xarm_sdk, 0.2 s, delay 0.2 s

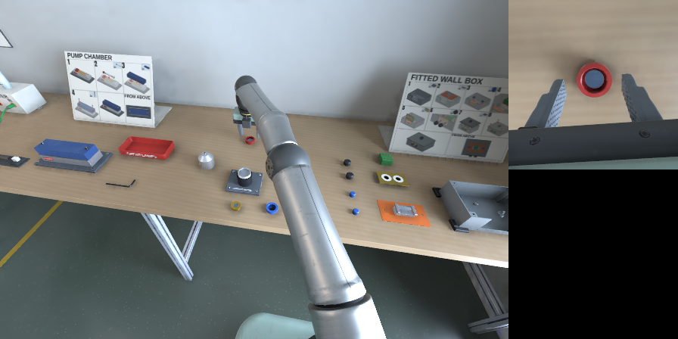R 743 307 47, 20 0 -98, 0 -100 0, 59. Base. Head 10 46. Camera 11 163 595, 69 12 -72, 17 -99 0
arm.set_servo_cartesian([742.5, 306.8, 47.4, -179.9, -11.7, -0.2])
arm.set_gripper_position(460)
base.move(0.0, 0.0, 0.0)
head.move(9.6, 45.7)

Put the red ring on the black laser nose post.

arm.set_servo_cartesian([744.3, 308.1, 44.4, -179.8, -12.2, 0.2])
base.move(-0.1, 0.0, 0.0)
